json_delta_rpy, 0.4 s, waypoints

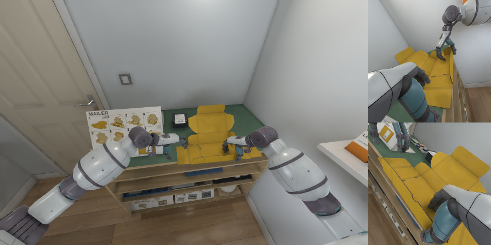R 561 -385 906, -7 -2 -100, 94 34 -7, 65, tips 21 15 153, 30 101 155, 6 101 154. L 607 -55 949, 2 -25 -97, -44 87 -23, 91, tips 22 -4 153, 30 -113 155, 6 -117 154. Base. Camera 150 -15 1530, 77 -14 -62, -18 -98 0

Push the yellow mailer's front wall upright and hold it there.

{"right": {"position": {"x": -0.9, "y": -0.4, "z": -5.1}, "rotation": {"roll": -0.5, "pitch": 1.1, "yaw": 0.1}, "grip": 0.56, "thumb": {"thumb_x": -0.1, "thumb_y": -1.0, "thumb_z": 0.0}, "index": {"index_x": 1.0, "index_y": 1.3, "index_z": 0.1}, "middle": {"middle_x": 0.0, "middle_y": -0.2, "middle_z": 0.0}}, "left": {"position": {"x": 18.5, "y": -22.4, "z": 4.9}, "rotation": {"roll": -7.6, "pitch": 8.0, "yaw": 20.1}, "grip": 0.53, "thumb": {"thumb_x": -0.5, "thumb_y": -10.8, "thumb_z": 0.1}, "index": {"index_x": 0.0, "index_y": 12.2, "index_z": 0.1}, "middle": {"middle_x": 0.0, "middle_y": 18.3, "middle_z": 0.0}}, "base": {"forward": 0.0, "left": 0.1, "turn_left": 0.0}}
